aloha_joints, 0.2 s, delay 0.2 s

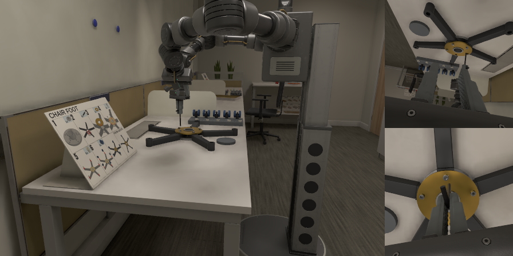R joints 97 3 -127 79 -55 14 -78, 566 -88 156, 0 0 -100, 91 -41 0, 5. L joints 100 67 -107 116 -44 28 57, 450 267 306, 0 -71 -71, 100 0 0, 30. Torso joints 797. Base. Camera 142 1365 429, 23 -94 -24, -97 -24 0
[1.743, 1.173, -1.875, 2.019, -0.774, 0.494, 1.001, 0.27, 1.696, 0.060, -2.212, 1.383, -0.966, 0.236, -1.359, 0.05, 0.797, 0.000, 0.000, 0.000]

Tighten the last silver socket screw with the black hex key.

[1.749, 1.174, -1.872, 2.022, -0.779, 0.497, 1.006, 0.27, 1.720, 0.028, -2.240, 1.395, -0.935, 0.256, -1.860, 0.00, 0.794, 0.000, 0.000, 0.000]
